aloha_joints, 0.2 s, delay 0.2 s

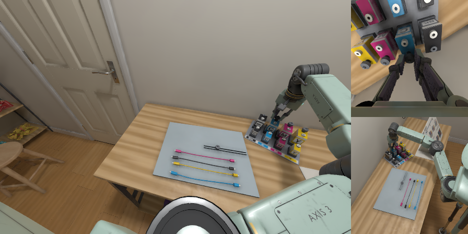R joints 61 102 -85 65 -92 88 -138, 834 -335 113, 21 -17 -96, 60 80 -1, 20. Torso joints 588. Base. Head 19 43. Camera 234 27 523, 69 24 -68, 33 -95 0
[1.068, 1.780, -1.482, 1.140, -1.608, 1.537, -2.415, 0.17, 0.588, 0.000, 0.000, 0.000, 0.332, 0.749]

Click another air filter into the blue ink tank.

[1.085, 1.778, -1.480, 1.163, -1.607, 1.535, -2.408, 0.09, 0.588, 0.000, 0.000, 0.000, 0.332, 0.749]
